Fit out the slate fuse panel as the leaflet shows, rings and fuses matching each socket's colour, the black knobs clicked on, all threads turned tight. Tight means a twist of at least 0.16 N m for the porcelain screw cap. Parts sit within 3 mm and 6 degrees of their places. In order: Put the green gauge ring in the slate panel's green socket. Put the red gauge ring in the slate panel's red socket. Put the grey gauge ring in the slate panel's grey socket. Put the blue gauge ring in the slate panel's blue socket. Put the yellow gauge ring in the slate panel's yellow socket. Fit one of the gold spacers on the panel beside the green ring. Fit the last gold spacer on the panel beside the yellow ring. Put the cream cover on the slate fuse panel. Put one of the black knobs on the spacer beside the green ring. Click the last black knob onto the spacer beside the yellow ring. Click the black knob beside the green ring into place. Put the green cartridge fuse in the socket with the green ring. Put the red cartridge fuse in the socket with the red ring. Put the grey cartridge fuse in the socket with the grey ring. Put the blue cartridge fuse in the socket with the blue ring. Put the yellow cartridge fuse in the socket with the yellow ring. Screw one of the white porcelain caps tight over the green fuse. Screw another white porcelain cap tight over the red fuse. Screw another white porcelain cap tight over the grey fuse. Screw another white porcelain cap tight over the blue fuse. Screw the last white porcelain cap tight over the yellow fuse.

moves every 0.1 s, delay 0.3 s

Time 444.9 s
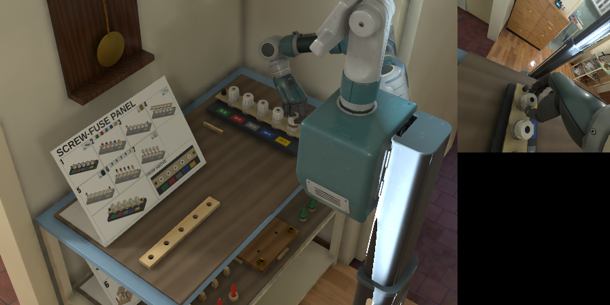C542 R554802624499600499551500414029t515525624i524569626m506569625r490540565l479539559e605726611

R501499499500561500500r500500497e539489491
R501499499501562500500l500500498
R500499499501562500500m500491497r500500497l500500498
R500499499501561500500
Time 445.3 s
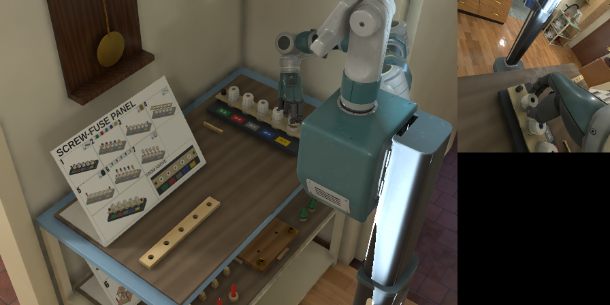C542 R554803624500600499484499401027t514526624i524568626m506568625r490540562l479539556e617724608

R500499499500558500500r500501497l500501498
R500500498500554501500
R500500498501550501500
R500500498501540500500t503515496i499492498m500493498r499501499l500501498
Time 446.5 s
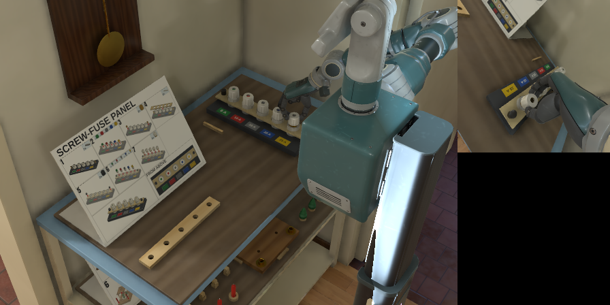C542 R554803624500600500405500531028t515525624i523568625m506567625r490543556l478541551e643709597

R499500499500523500500t503516496i499492498m500493498
R499500499501526500500t503519495i499491498m500492498
R499500499501534500500
R499500499501543500500
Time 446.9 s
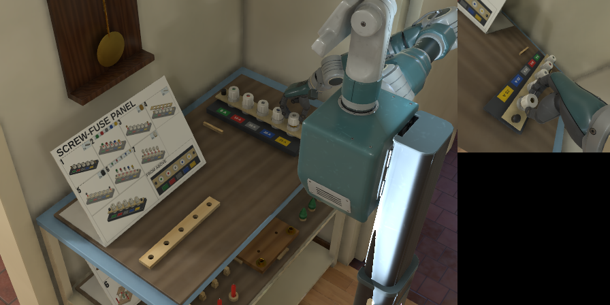C542 R554803624501600500419501558028t515525624i523568625m506567625r490543556l478541551e643709597

R499500499500551500500
R498500500500556500500e469526517
R498500500500559500500
R498500500501560500500e455527518
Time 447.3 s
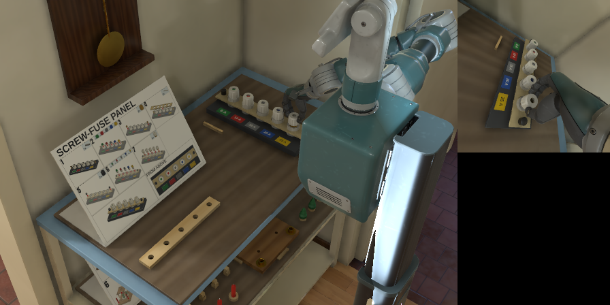C542 R554803624500600500458500591027t514525624i524567625m507567625r490543556l478541551e638714600

R499500500500561499500
R499500500500560499500
R499500499500544499500
R499499499500522499500t506519495
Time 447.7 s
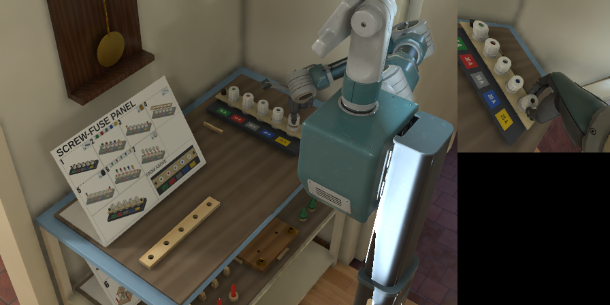C542 R554803624500600500537500593027t513525624i524567625m507567625r490543556l478541551e622725606

hold
Rt507519495
hold
hold
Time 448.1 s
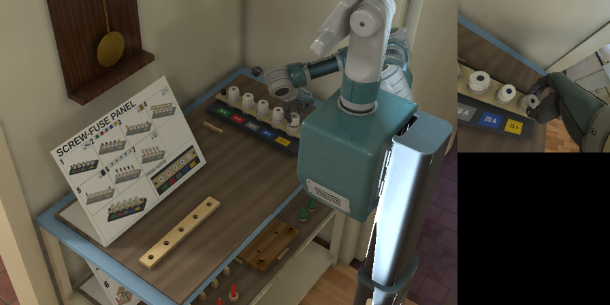C542 R554803624501600500571499571027t513525624i524567625m507567625r490543556l478541551e615730608

hold
R499499500499499500500t505516496i499494498m500494498
R499499500499498500500t502506499i500498499m500498499
Rt500499500i500501500m500501500
R499499500500495500500t500499500i500501500m500501500
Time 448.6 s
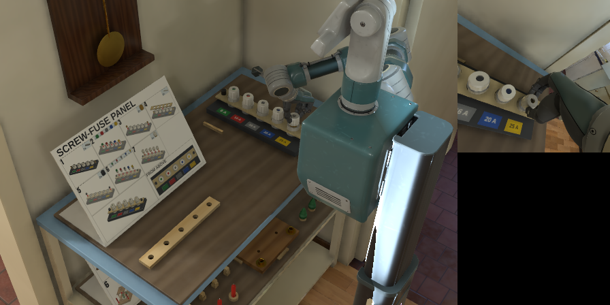C542 R554803624501600500570499571027t514525624i524567625m507567625r490543556l478541551e615730608

R500499500500477500500t500498500i500502500m500502500
R501499499500456500500t501498500i500502500m500502500
R502498497500443500500t501496500i500505500m500505500r500500501l500500501
R502498497500440500500t501496500i500505500r500500503l500500503
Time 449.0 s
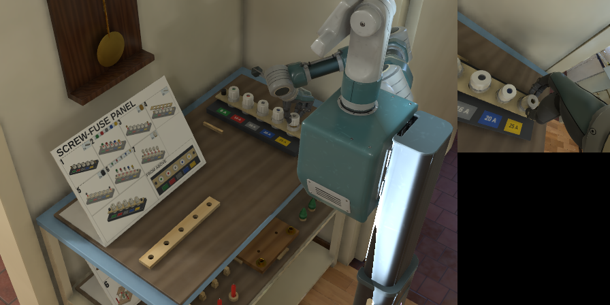C542 R553803624501600500554500584033t514522624i524569625m506570625r490543556l478541551e617729608

R501497498500440500500t501498500r500499503l500499503
R500498498499441500500r500498506l501498505
R500498498499444500500r500499504l500499503
R501498498499448500500r500500504l500500503
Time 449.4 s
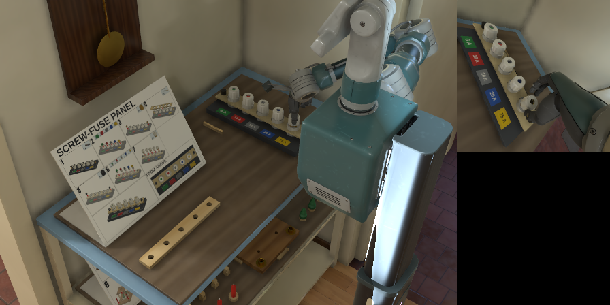C542 R554802624501600501476500597041t515518624i524574625m506574625r490542559l478541554e633718602

R501498499500456501500r500500502l500500502
R500498499500467501500r500500502
R500499499500474501500r500500502l501500501
R500499499500477501500l501500501
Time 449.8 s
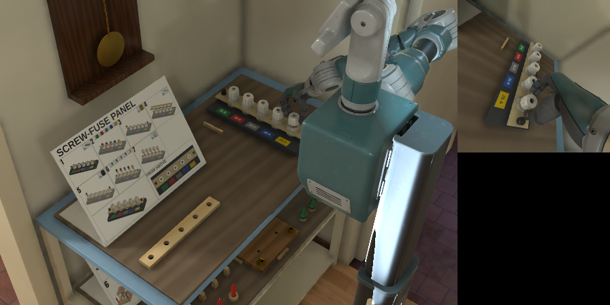C542 R554802624501600500421501561041t515518624i524575625m506574625r490541564l478540558e643710597

R501499500500478501500r500499501
R500499499500478500500l500499501
R500499498500477500500
R499499498500477500500
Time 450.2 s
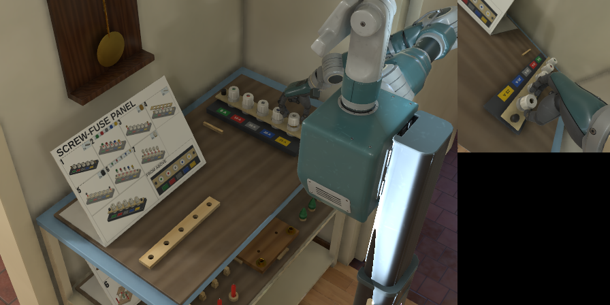C542 R554802624500600500407500537041t515518624i524575625m506574625r490541566l479540559e644708596

R500499498500477500500
R499499498500477501500
R499499498500475501500
R499499498500465500500
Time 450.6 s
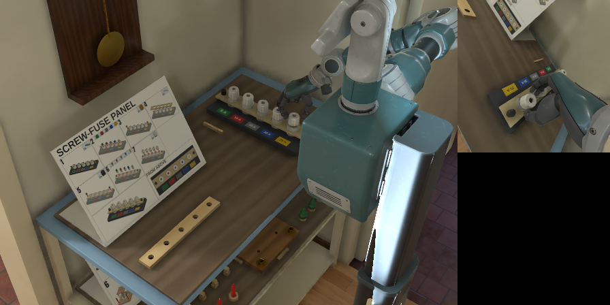C542 R555802624501600501400501507041t515518624i524575625m506574625r490540566l479539560e643709597

R499500498500455500500
R499500499500447500500e470521517
R500501499500443500500
R499500499500440500500
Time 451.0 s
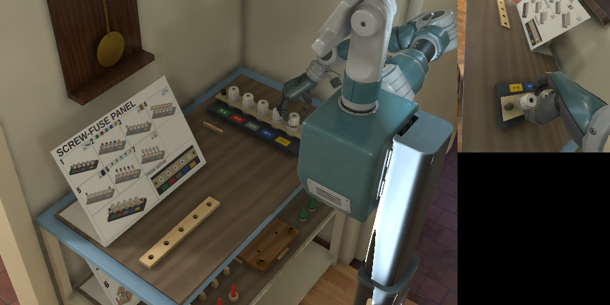C542 R554802624500600501408500462041t515518624i524575625m506574625r490540566l479539560e638714600

R501502498500440499500t500501500m500499500
R501501499500440499500t500507500i500494500m500495500e452517515
R501501499500441499500t500511500i500490500m500495500
R500500499501456499500t500504500i500494500m500495500
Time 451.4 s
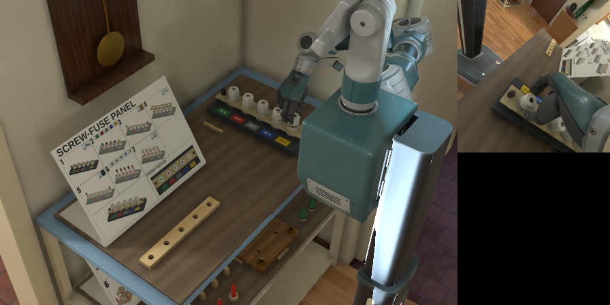C542 R554803624498600500473499404040t515519624i524574625m506574625r490540566l479539560e623723607

R501501499i500501500m500495500
R502501500501511499500t500501500i499498500m500499500
R502501500500538499500t500510498i499493499m500497499r500500499l500500499
R502500500500555499500t501517496i499490498m500494497r500500497l501500497e535488492
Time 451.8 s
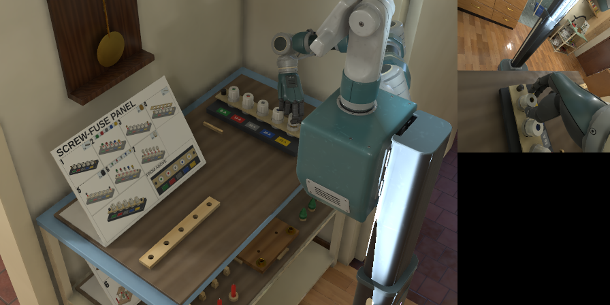C542 R554803624499600499522500402030t515524624i524570626m506568626r490540566l479539560e611726610

R501500499500560499500t503520494i499489497m499490496
R500499498501561500500r500500497l501501497
R500499498501561500500t504520494i498489497r500500497l501501497
R501499498500558500500r500500497
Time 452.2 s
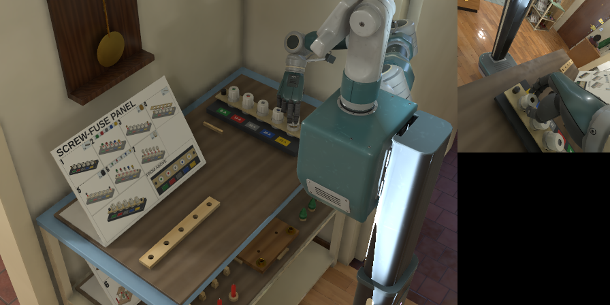C542 R554803624500600500460499408027t514526624i524569626m506568625r490540563l479539557e623722607

R500499498500553501500m500491497r500500497l500500498
R500500498501547500500
R500499498501537500500r500501497l500500498
R500499498500528500500
